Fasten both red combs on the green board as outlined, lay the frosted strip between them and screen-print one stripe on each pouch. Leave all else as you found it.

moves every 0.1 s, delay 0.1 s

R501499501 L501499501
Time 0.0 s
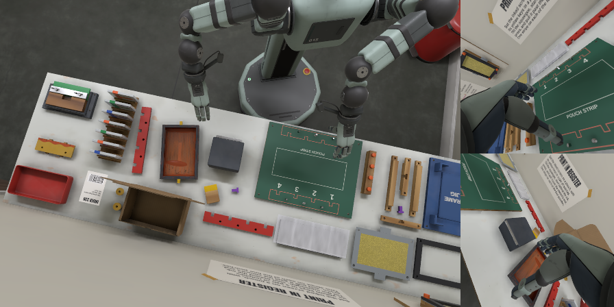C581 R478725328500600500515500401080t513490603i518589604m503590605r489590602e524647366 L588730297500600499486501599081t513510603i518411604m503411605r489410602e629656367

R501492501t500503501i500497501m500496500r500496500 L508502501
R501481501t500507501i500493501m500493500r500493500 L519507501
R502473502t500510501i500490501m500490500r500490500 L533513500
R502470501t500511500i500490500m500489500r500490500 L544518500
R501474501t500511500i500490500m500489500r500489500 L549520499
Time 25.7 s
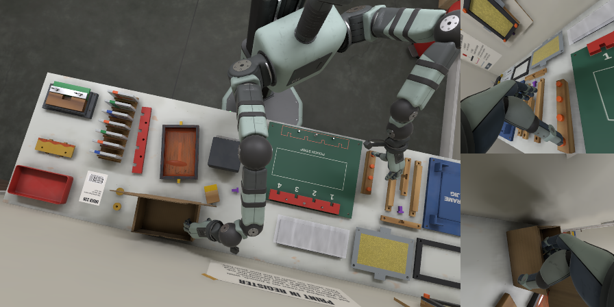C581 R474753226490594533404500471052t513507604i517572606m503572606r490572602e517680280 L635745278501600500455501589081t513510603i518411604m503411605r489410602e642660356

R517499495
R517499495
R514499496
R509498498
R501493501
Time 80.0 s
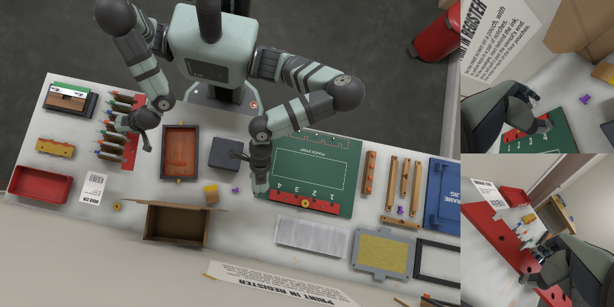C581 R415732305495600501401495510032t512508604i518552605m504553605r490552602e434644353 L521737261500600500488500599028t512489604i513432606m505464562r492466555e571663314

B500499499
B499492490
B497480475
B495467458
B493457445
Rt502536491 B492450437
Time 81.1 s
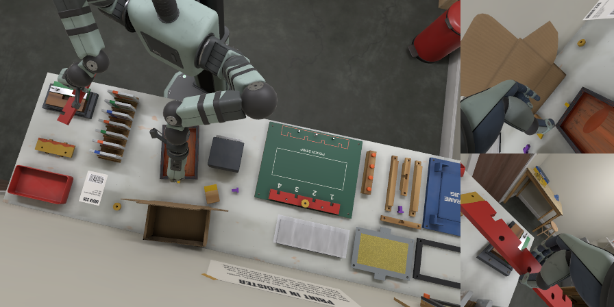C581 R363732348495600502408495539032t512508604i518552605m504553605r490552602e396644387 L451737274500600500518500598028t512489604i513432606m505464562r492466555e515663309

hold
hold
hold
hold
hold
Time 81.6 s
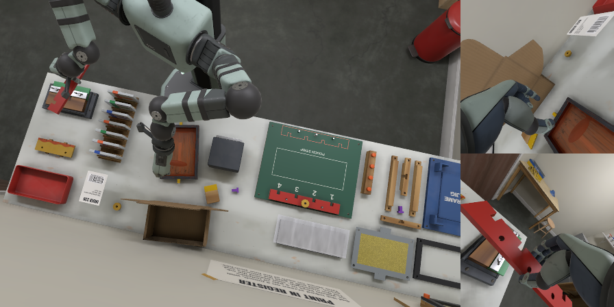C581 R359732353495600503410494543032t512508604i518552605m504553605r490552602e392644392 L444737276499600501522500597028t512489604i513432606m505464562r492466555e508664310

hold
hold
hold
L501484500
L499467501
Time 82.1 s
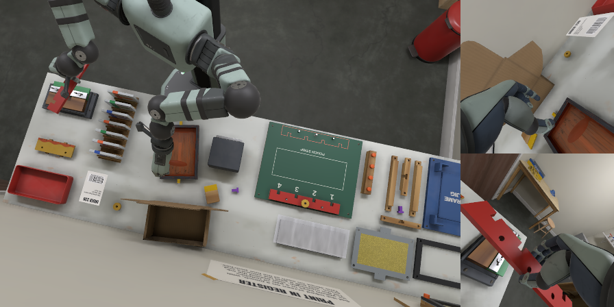C581 R358732354495600502410495543032t512508604i518552605m504553605r490552602e392644392 L443737276500600500523500597028t512489604i513432606m505464562r492466555e508664310

L498451502
L498441501
L494438497
L487442492
L472459482e463483512
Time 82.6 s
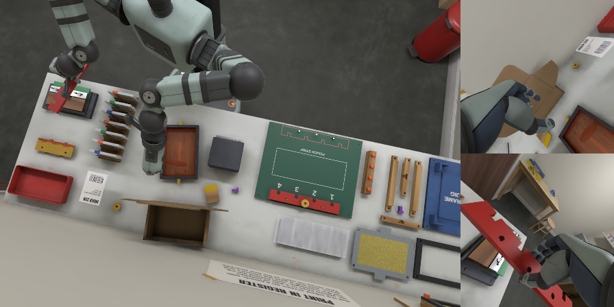C581 R358732354495600502410495543032t512508604i518552605m504553605r490552602e392644392 L442711276499600501522500597028t512489604i513432606m505464562r492466555e509655319

L457477472499500500500
Rt503536491 L449491466
L448497465499500500500
L449499465
L450499466e427522500
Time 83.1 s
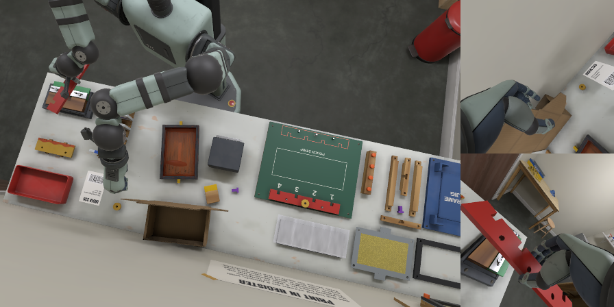C581 R357732354495600503410495543032t513508604i518552605m504552605r490552602e392644392 L419699261500600501522499597028t512489604i513432606m505464562r492466555e481652320

L453501468e428530504
L457504471e434541501
L465518478498500500500e455539496
L476538486e479529491
L489553492499500501500e498517486
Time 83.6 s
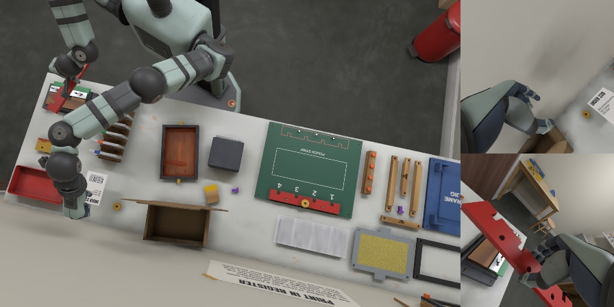C581 R357732354495600502410495543032t513508604i518552605m504552605r490552602e392644392 L395704244501600501523499597028t512489604i513432606m505464562r492466555e446669320

L497560497
L501561501
L501561502500500501500
L501556502
L500548501
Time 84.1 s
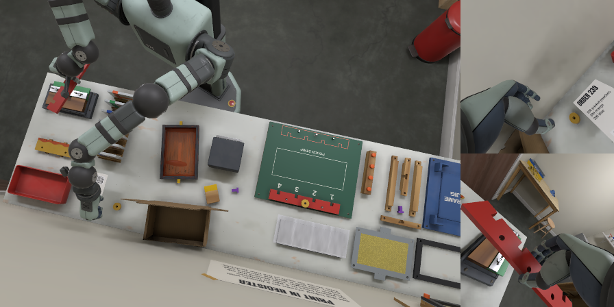C581 R358732354495600502410495543032t513508604i518552605m504552605r490552602e392644392 L391736242500600500523500597028t512489604i513432606m505464562r492466555e448676312

L501536501
L501524501
L501512501
L501504501
hold
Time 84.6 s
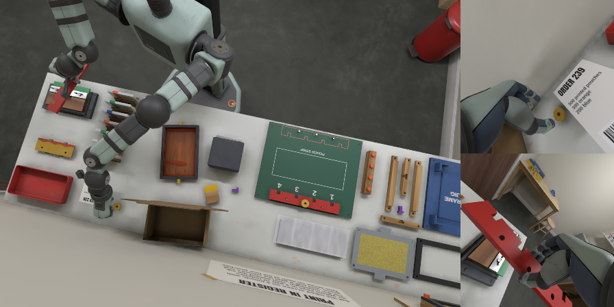C581 R358732354495600502410495543032t513508604i518552605m504552605r490552602e392644392 L391754242500600500523500597028t512489604i513432606m505464562r492466555e448683308

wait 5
L502499501
hold
hold
L501500501
L502509501
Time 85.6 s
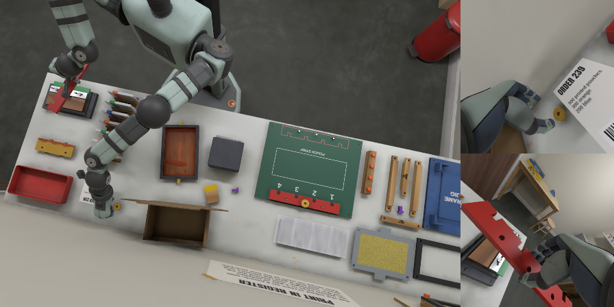C581 R358732354495600502410495543032t513508604i518552605m504552605r490552602e392644392 L391754242500600500523500597028t512489604i513432606m505464562r492466555e448682308

Rt501536491r501496499 L503518501
L503520500
L503518501
L502516501
L502515502
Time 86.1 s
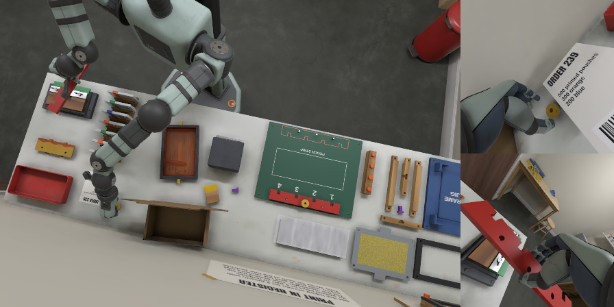C581 R358732354495600502410495543032t513508604i518552605m504553605r491553602e392644392 L392763241500600500523500597028t512489604i513432606m505464562r492466555e448686306

L501512501
L501510501
L501506501
hold
hold
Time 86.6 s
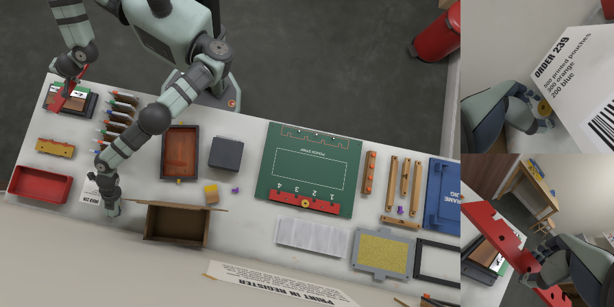C581 R358732354495600502410495543032t513508604i518552605m504553605r491553602e392644392 L392769241500600500523500597028t512489604i513432606m505464562r492466555e447690305

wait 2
Lt500496500i500503500
Lt500495500i500505500
Lt500495500i500505500
Lt500496500i500506500
Lt500496500i500506500
Lt500496500i500506500
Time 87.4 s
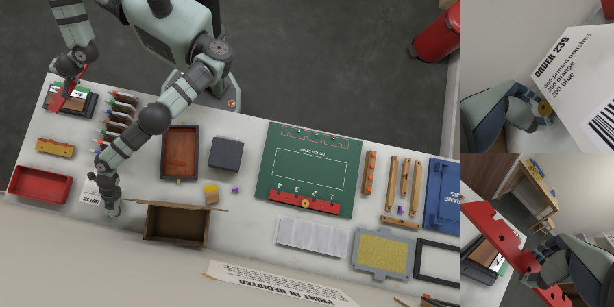C581 R358732354495600502410495543032t513508604i518552605m504553605r491553602e392644392 L392769241500600500523500597020t513484604i513439606m505464562r492466555e447690305

Lt500496500i500506499
Lt500496500i500507499
Lt500498500i500504499
Lt501492498i501509498m500500498r500500499
Lt501486496i502514496m500500497r500500497
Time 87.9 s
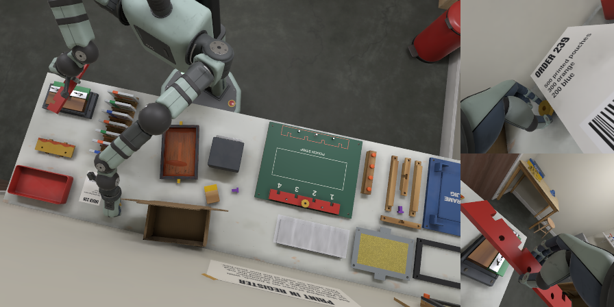C581 R358732354495600502410495543032t513508604i518552605m504553605r491553602e392644392 L392769241500600500523500597015t512481605i513443605m505464562r492466555e447690305

Lt501484496i502515495
Lt501487497i502513496m500500497
Lt500493499i501508498r500500498
Lm500500497r500500498
Lr500500498
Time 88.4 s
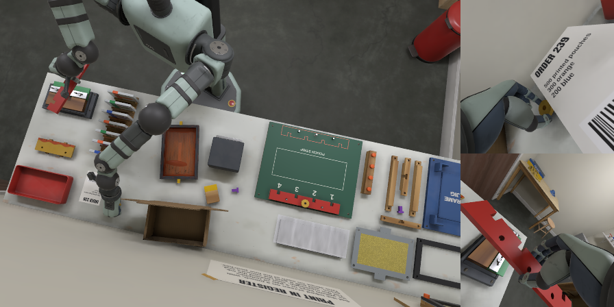C581 R358732354495600502410495543032t513508604i518552605m504553605r491553602e392644392 L392769241500600500523500597013t512480604i513445605m505464558r492466552e447690305

Lm500500497r500500498
hold
hold
Lm500499499r500499498
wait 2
L500487501
L500474501
L501465501
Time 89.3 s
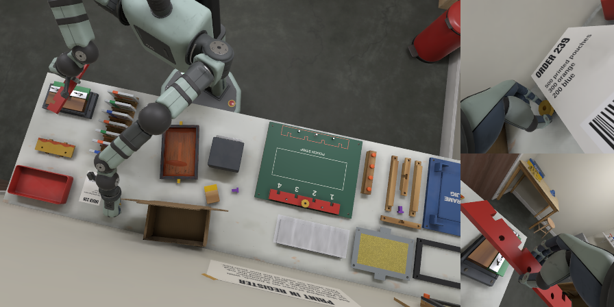C581 R358732354495600503410495543032t513508604i518552605m504553605r491553602e392644392 L392767241500600500523500597014t512481604i513445605m505463554r492465548e448689305

L501461501
L501451501
L500442501
L500438501
L502438502
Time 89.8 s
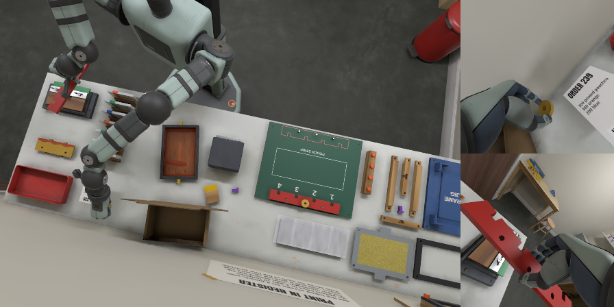C581 R358732354495600503410495543032t513508604i518552605m504553605r491553602e392644392 L392743241500600500523500597014t512481604i513445605m505463554r492465548e450677310

L506440508500502500500
Rt503536491 L511446516500504500500e513476512
L521466529500507500500e534471504
L529485541501510500500e553468499
L533494548500513500500t501491498m500500499r500499500e561472500
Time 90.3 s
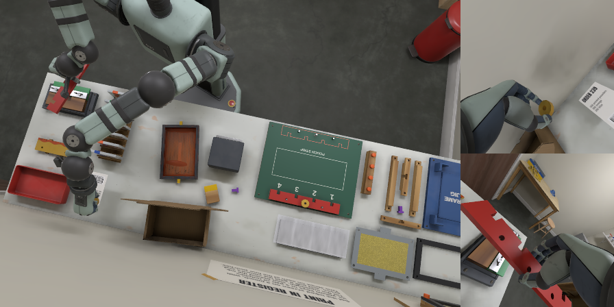C581 R357732354495600502410495543032t513508604i518552605m504553605r491553602e392644393 L397715248500600500529500596014t512481604i512445605m505463554r492465548e458663317

L534498551500514500500t501489498i501509498e560480501
L533503552501513500500t502487497i502511497r500499499e556488502
L531509549501513500500t501486496i502513496
L522522535501509499500t502485496i503515496
L511533518501504499500t502483495i503517495
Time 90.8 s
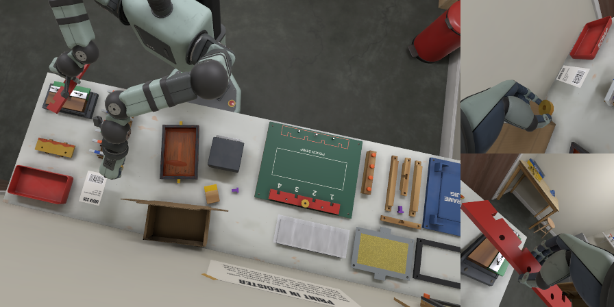C581 R358732354495600502410495543032t513508605i518552605m504553605r491552602e392644392 L414715275499600499551501586013t512479604i513445605m505463553r492464547e490653318

L503532506t501488497i502513497
L500523502t501493499i500507498
L500512502
hold
hold
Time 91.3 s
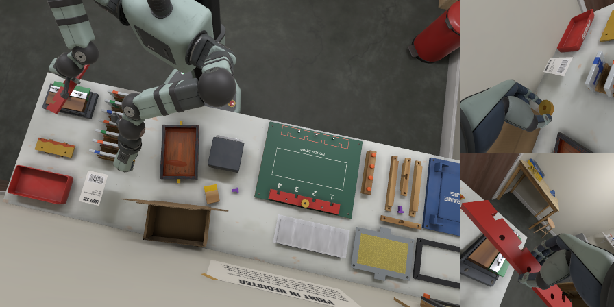C581 R357732354495600503410495543032t513508605i518552605m504553605r491552602e392644392 L417729279500600500554500584014t512480604i513444605m505463553r492464547e492655315

hold
L500499500
hold
hold
L500500501
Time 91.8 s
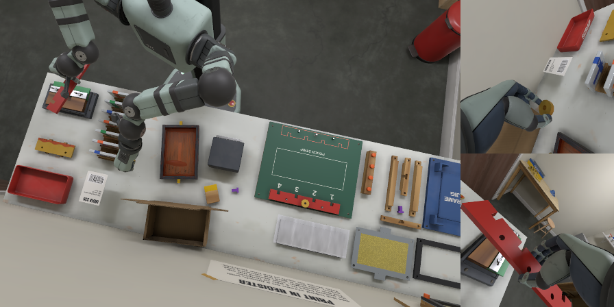C581 R358732354495600503410495543032t513508605i518552605m504553605r491552602e392644392 L417729279500600500554500584014t513480605i512445605m505463553r492464547e492656315

hold
hold
L500499501
Rt501535490 B499502501
B496508503
B493514505
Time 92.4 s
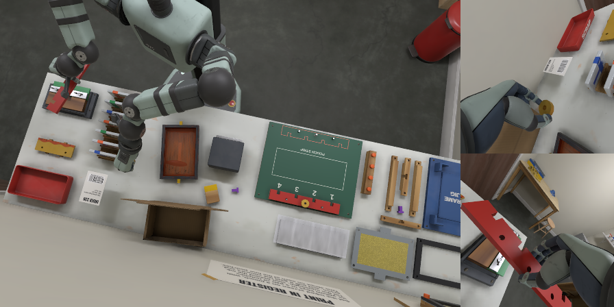C581 R358732354495600502410495543032t513508604i518553605m504553605r491552602e392644392 L417729279500600500554500584014t513480605i512445605m505463553r492464547e493656315

B489520507
B486526509
B483532511
B481538513
B478542515
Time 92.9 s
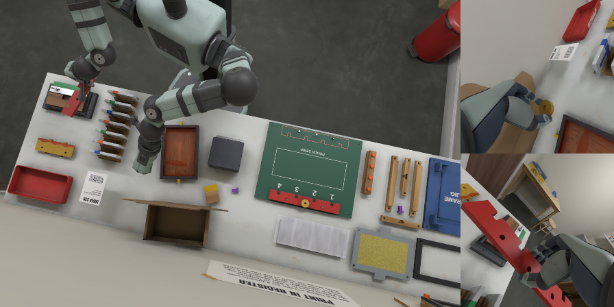C581 R373732350495600502409495540032t513508604i518553605m504553605r491553603e406644390 L434729277500600500552500586014t513480605i512445605m505463553r492464547e509656315

B475547517
B473551519
B471554520
B470556520
B468559521
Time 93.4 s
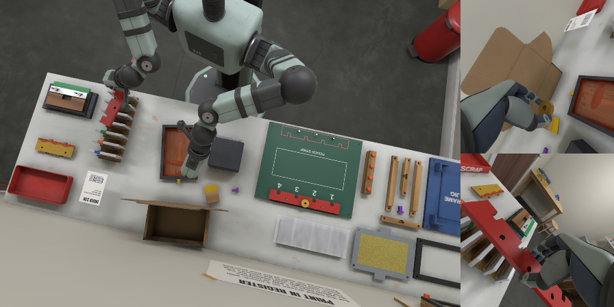C581 R407732343495600502406495534032t513508604i518553605m504553605r491553603e437644384 L473729274500600500546500589014t513480605i512445605m505463553r492464547e545656317

B467561522
B466563523
B466563523
B466563523
Lt500492498r500500501 B467562522
